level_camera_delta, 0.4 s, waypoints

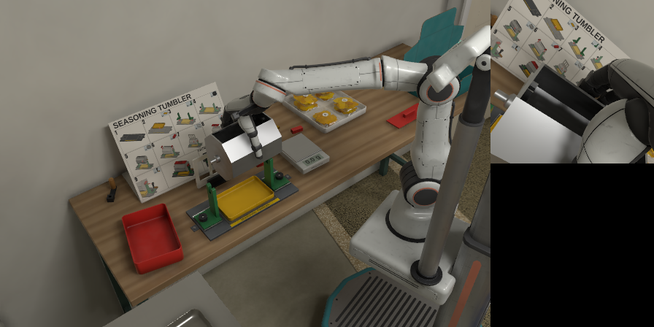R -71 949 1187, 0 100 0, -58 0 81, 136, tips 21 -17 174, 30 153 174, 6 151 178, -18 151 172, -40 148 145. Base. Camera 1218, -4 66 75, 100 7 0

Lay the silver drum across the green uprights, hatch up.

R500498504500500500496t497535504i500475506m500480502r501491502 B508524494
